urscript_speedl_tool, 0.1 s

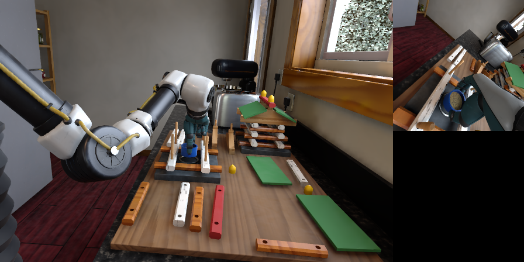R -3 283 784, 0 100 0, 1 0 100, 44, tips 15 17 124, 24 76 126, 7 75 125, -10 43 55, -22 42 51. Base. Camera 366, 2 28 96, 100 -6 0

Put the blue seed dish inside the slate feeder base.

speedl(in_tool([0.000, 0.000, 0.000, 0.00, 0.00, 0.00]), a=5)
rq_move(178)
set_thumb([0.000, 0.000, 0.000])
set_index([0.000, 0.000, 0.000])
set_middle([0.000, 0.000, 0.000])
set_ring([0.000, 0.000, 0.000])
set_little([0.000, 0.000, 0.000])
set_base([0.000, 0.000, 0.00])
